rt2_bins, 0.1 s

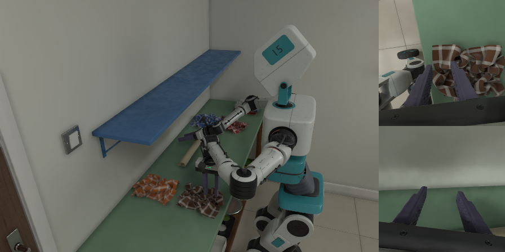R 663 -193 85, 91 -7 -42, -13 -98 -12, 61. L 322 303 119, 0 0 -100, 100 0 0, 38. Base. Camera -15 1346 999, 34 -83 -44, -93 -36 -4

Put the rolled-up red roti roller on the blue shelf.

0 123 127 130 137 134 118 133 128 128 128 128 128 128 179 128 128 128
